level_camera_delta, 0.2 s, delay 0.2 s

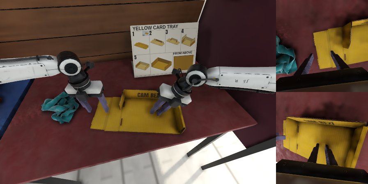R 87 475 290, -40 92 2, 91 40 -4, 26. L -192 461 296, 8 100 -1, 100 -8 -5, 75. Base. Head 0 49. Camera 497, 0 75 66, 100 0 0

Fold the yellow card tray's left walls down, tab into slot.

R505511499499500498503 L506524500500500500500 B500500500 E500500
